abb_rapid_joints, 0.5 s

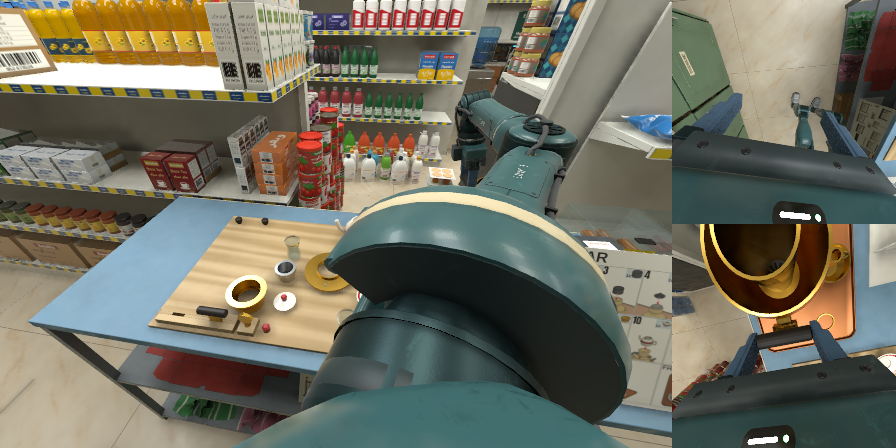R joints 83 108 -85 40 -100 92 95, 28 -828 1032, -20 -6 -98, -30 95 0, 69. L joints -35 126 35 95 118 -83 24, 452 369 1133, 0 0 -100, 0 -100 0, 110. Torso joints 446. Base. Head -63 38. Camera 69 -77 1387, 36 -70 -62, -89 -46 0
T_ROB_R: MoveAbsJ [83.4,108.0,-85.4,40.4,-99.6,91.6,94.5], vmax, fine, tool0;
T_ROB_R: g_MoveTo 69.3;
T_ROB_L: MoveAbsJ [-34.8,125.6,35.2,94.8,118.2,-83.1,23.9], vmax, fine, tool0;
T_ROB_L: g_MoveTo 110.0;
Set_torso [446.2];
Set_base [0.0,0.0,0.0];
Set_head [-62.9,38.0];

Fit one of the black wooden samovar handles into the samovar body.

T_ROB_R: MoveAbsJ [83.9,108.1,-87.2,40.6,-98.7,90.7,94.8], vmax, fine, tool0;
T_ROB_R: g_MoveTo 63.2;
Set_head [-62.8,38.0];
